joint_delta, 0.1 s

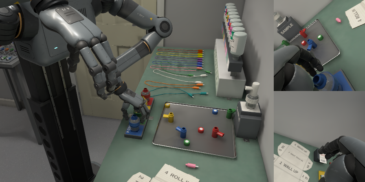R joints 60 98 -34 132 85 -77 56, 517 -254 506, 0 0 -100, 100 0 0, 96, tips 17 -13 122, 29 106 123, 6 107 125, -18 107 121. L joints 44 48 -107 130 3 -99 135, 330 95 79, -1 0 -100, -90 -44 1, 53, tips 17 -12 124, 27 -81 125, 6 -81 125, -13 -40 67. Torso joints 829. Base. Camera 851 -529 729, -53 66 -53, 79 61 -4

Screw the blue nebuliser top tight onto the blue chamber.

R500499500499499500500500 L465461539467531444551500t500500500i500500500m500500500r500500500 B500500500
